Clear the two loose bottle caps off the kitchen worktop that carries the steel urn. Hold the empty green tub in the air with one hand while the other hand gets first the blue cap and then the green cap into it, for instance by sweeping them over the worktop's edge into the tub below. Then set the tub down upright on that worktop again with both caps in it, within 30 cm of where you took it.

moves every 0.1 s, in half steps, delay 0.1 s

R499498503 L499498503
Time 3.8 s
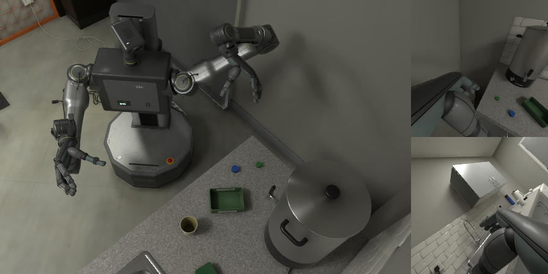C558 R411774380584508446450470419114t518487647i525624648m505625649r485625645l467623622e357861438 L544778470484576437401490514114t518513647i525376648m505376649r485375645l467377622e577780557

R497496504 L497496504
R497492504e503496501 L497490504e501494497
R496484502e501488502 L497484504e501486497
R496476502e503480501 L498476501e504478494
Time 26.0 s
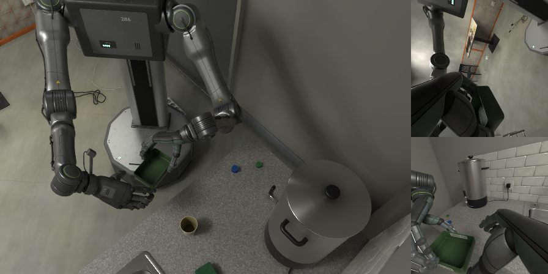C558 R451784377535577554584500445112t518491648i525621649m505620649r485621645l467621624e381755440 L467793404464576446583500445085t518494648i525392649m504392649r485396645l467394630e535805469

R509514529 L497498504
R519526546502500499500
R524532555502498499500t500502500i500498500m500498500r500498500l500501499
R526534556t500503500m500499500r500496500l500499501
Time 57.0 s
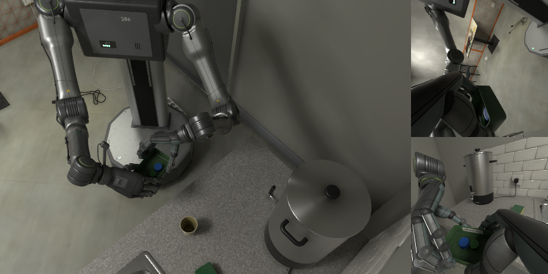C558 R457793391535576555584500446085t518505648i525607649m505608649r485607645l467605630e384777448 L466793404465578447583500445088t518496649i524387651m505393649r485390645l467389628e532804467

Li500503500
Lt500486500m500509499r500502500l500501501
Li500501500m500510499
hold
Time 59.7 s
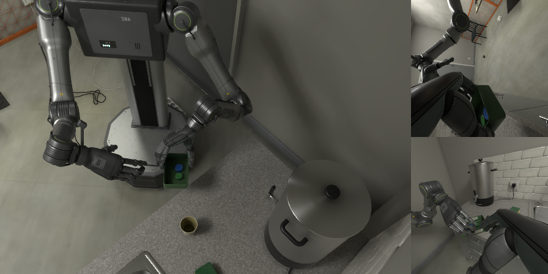C558 R442778400535576555584500446112t518491648i525621649m505621649r485621645l467618625e374784449 L485799404505578437600500507086t518495649i525390651m505392649r486394645l467392629e545810485

L530512484499452498500
L527512483499452498500t497485500i500502500m501512499r500501500
L529512482499452498500
L529512482497450499500
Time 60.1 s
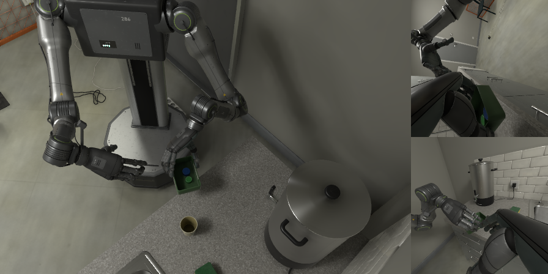C558 R442778400535576555584500446112t518491648i525621649m505621649r485621645l467618625e374784449 L491801401523578441594499535085t517495649i525391651m505392649r486394645l467392629e540815486

L529510482497450499500
L529510482499452498500
L529510482499452498500
L529512482499452498500t500485500
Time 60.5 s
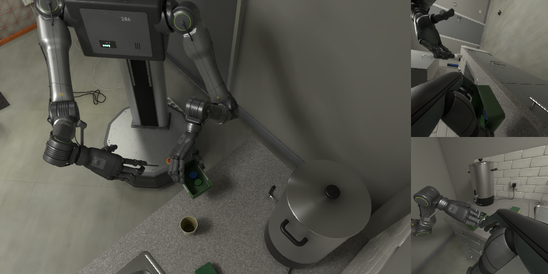C558 R442778400535576555584500446112t518491648i525621649m505621649r485621645l467618625e374784449 L498804398539577450579500561085t517495649i525391651m505392649r486394645l467392629e531820485

L531512481499450498500
L530512479499450498500
L530512479499452498500
L531512477498452496500
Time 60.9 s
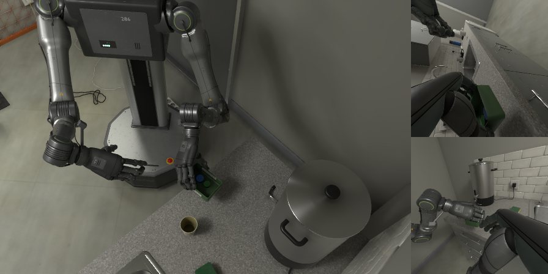C558 R442778400535576555584500446112t518491648i525621649m505621649r485621645l467618625e374784449 L504806394551578463558500581085t518495649i525391651m505392649r486394645l467392629e521823483

L535512475498452496500
L538512469499452498500
L543514464499452498500
L547514458501452497500
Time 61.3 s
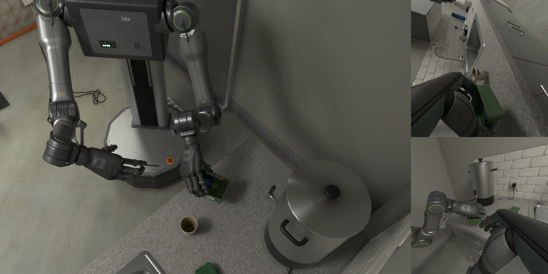C558 R442778400535576555584500446112t518491648i525621649m505621649r485621645l467618625e374784449 L512809390560577479533500595085t518495649i525391651m505392649r486394645l467392629e514823479

L550514452501452497500
L549518453498456496500
L544524457498460496500
L536534468498468496500
